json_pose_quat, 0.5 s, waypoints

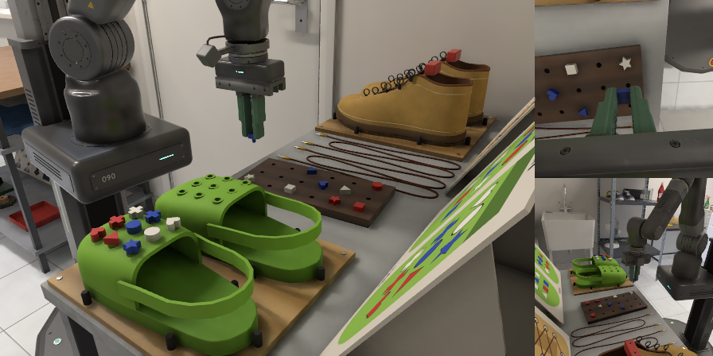R 388 111 100, 0 1 -100, -98 -20 0, 14. Camera 926 -365 365, -65 61 -45, 70 72 -4
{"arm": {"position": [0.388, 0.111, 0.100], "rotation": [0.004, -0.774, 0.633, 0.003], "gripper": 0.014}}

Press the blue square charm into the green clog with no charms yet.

{"arm": {"position": [0.422, -0.011, 0.124], "rotation": [0.002, -0.766, 0.643, 0.000], "gripper": 0.000}}
